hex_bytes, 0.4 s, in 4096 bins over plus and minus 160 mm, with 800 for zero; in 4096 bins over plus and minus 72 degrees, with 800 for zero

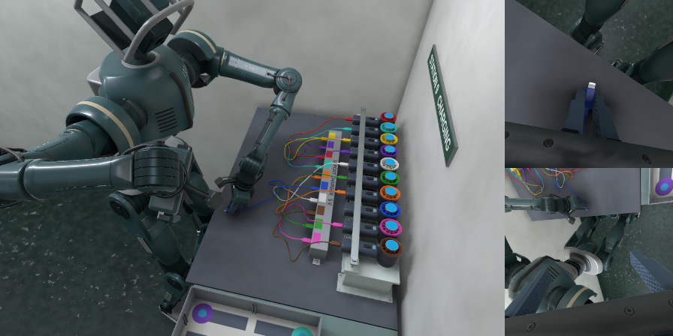R -146 542 508, -2 81 59, -22 57 -79, 110. L -82 997 833, -34 94 -4, -11 0 99, 12. Base. Camera 1012, -1 69 72, 100 1 0

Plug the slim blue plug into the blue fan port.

8008008008008008000007AD8016E08117FE7CAFFA800800800
